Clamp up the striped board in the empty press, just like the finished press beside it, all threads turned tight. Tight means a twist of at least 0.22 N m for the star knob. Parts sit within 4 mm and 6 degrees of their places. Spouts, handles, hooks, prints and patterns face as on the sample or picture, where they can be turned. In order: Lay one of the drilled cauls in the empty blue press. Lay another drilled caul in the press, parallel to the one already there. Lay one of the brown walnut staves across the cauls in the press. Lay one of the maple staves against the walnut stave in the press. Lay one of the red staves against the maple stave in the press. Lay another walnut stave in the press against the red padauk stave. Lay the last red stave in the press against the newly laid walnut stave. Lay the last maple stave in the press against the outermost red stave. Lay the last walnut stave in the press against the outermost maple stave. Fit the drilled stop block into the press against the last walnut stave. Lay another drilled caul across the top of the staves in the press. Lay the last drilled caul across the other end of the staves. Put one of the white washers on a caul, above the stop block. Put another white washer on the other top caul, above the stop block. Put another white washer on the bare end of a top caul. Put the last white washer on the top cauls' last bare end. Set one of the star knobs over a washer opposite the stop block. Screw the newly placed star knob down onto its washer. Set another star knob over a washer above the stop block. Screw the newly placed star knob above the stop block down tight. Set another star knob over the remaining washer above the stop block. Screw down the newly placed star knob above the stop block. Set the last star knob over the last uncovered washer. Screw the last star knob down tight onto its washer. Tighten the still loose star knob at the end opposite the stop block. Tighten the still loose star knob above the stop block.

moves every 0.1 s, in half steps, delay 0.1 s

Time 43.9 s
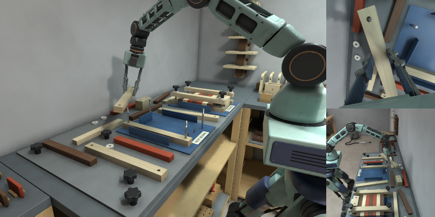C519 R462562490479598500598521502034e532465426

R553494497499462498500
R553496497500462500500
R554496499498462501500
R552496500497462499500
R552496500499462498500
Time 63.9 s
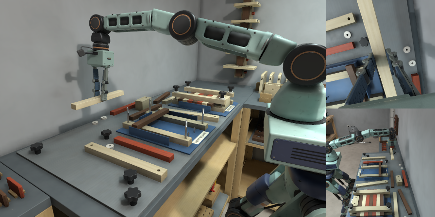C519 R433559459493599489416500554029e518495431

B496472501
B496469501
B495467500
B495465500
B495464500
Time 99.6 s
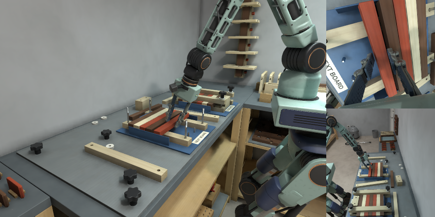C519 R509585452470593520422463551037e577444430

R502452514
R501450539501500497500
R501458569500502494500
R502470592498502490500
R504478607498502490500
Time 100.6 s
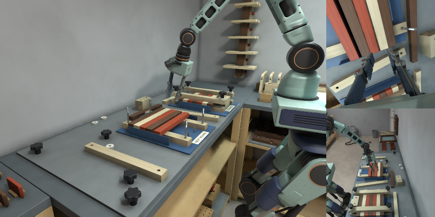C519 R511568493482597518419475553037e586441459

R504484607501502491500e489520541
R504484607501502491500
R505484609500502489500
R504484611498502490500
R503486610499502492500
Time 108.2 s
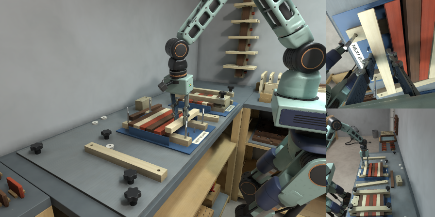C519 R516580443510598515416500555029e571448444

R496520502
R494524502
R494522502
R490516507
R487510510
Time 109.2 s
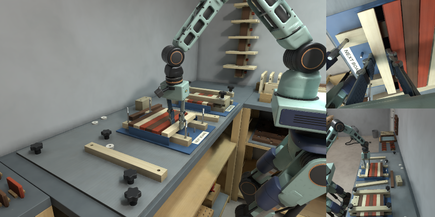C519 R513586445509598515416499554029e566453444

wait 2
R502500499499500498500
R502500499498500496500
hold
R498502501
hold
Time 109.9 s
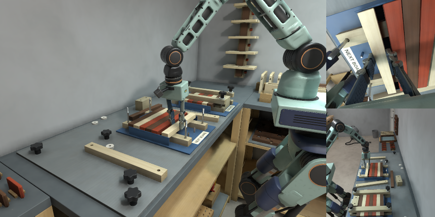C519 R513587445511598514416501554029e565453445

R499502503
hold
hold
R498502501500500500510
R498502501500500500506
hold
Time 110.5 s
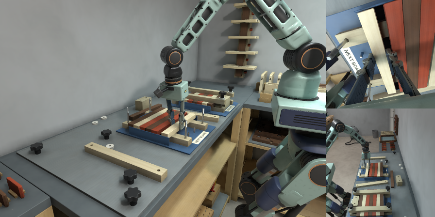C519 R513587445511598514416501554035e565454445

hold
R500498500
R500480500
R498458505
R488446523496500502500
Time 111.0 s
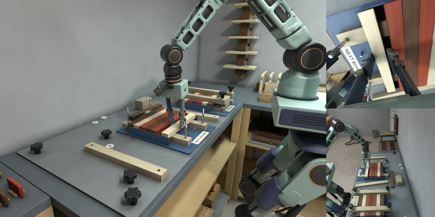C519 R512582446510598514416501554035e567451445

R476448545494500502500
R464456569493502505500
R455464584492502506500
R450470588490502507500
R451474590490502507500
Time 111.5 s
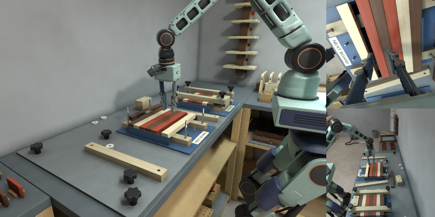C519 R504571462507599508416501555035e571450454

R451474590491502508500
R450474593492502508500
R450476593492502508500
R449482591491502508500
R450492593491502508500
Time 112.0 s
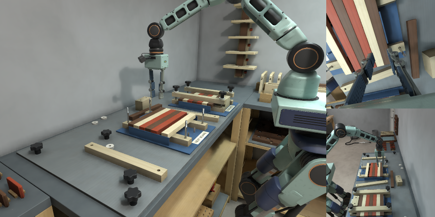C519 R489564489499600498418501557035e567459472

R449502595491502508500
R452514587492502508500
R456526580492502508500
R464554563494502507500
R474576546498502505500
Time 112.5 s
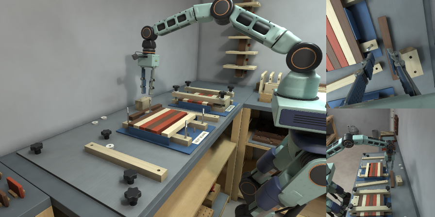C519 R477568510494599490418501558035e561475483

R485572526
R493552509501500502500
R497526503
R498508501
hold
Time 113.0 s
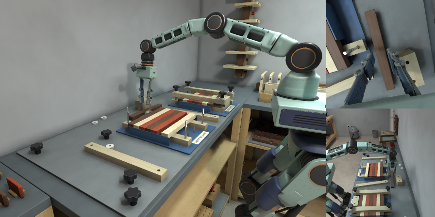C519 R475582515492599489419500558035e557489488

hold
R499518498500500500505
R498536496
R498548496
R498548496
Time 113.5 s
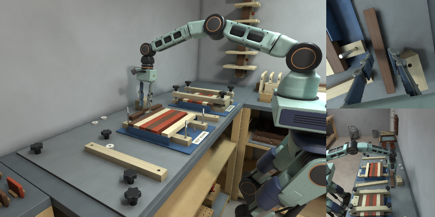C519 R474587515492599489419501558040e556491488

R498540496
R497526499
R498512501501502502500
R500504500
R500500500500500500500
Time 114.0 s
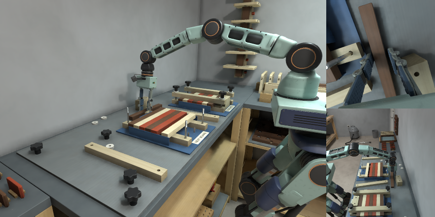C519 R474595514492599489419500559040e555495489

R500500500
hold
R500498500500500500460
hold
R500500500
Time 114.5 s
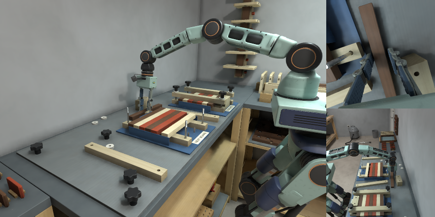C519 R474595514492599489419500558035e555495489

hold
hold
hold
R500498500
R500480500
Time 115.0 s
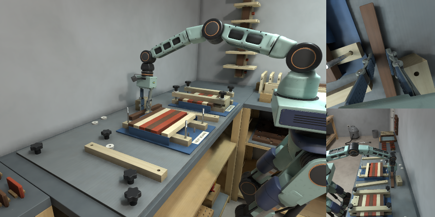C519 R474595514492599489419500558029e555495489

R500454500
R501424497
R504404494
R512396482
R524404468
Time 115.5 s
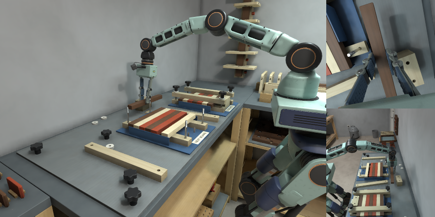C519 R475575513492599489419500559029e559482486

R534428451
R543454438499498498500
R553476425
R559488419
R563496413499498498500
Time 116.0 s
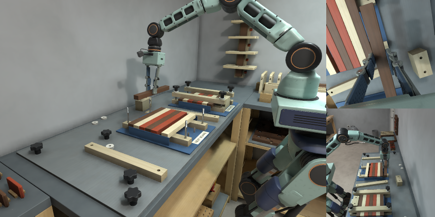C519 R488563495492599489419499558029e571459478

R563498413499496498500
R563498413
R563498413
R561500413497498499500
R560502412
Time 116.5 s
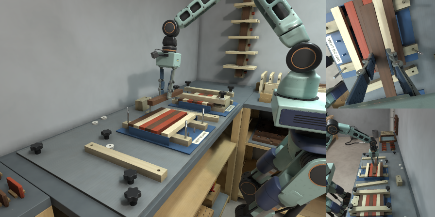C519 R505563471492599489417500556029e583445467

R560502416499498498500
R561504413
R562506415499498498500
R559512419
R543528438499498498500
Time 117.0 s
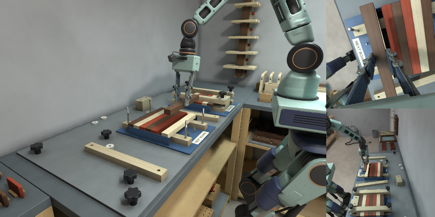C519 R520564450492599489417500555029e591438458

R527546460
R513552484
R503550497
R500542500
R500534500
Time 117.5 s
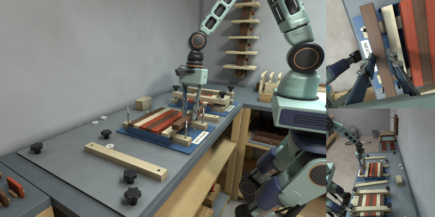C519 R525576442493599488416501555029e587439456

R500516500
R500504500
hold
hold
R500510500
R500522500501498502500
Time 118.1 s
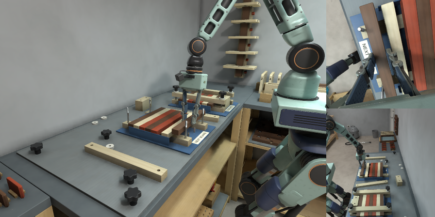C519 R525580442493599488416500555029e584442457

R498528501
R499526503
R492516506
R483506511
R483504511
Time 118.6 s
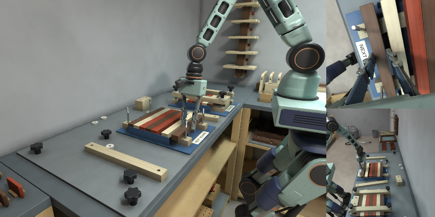C519 R524586443492599488416500554029e580444458

R489506509
hold
hold
hold
hold
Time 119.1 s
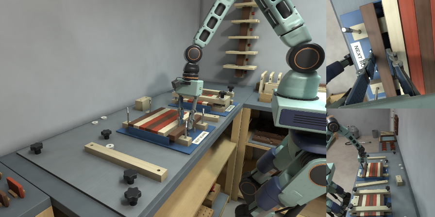C519 R522587445492599488416500554029e578446460

R500502500500500500510
R500502500500500500506
hold
R497502499
R497490499
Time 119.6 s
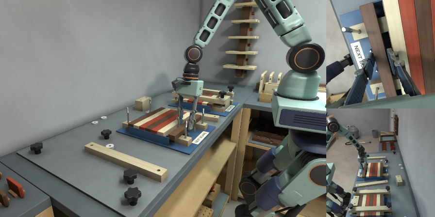C519 R522587445492599488416500554035e578446460

R498470501
R494456511498506501500
R486452530498514501500
R474460550498522501500
R465470565498530501500
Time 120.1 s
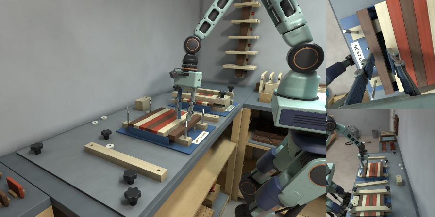C519 R518576451490599488422500562035e584442460

R458478574496534502500
R457480579497536503500
R458482581499538503500
R459482578499538503500
R458484576499536503500
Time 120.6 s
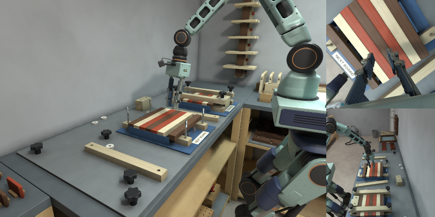C519 R507571472485598490447500585035e583444466

R458484576500536504500
R459484578500536504500
R459484578500536504500
R457486579500536504500
R457486577500536504500
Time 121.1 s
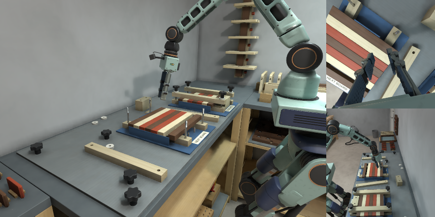C519 R497567491480598495476500597035e580448469

R458488576502536504500
R457490579502536504500
R458498576502536504500
R457508579502536504500
R457514577502536504500
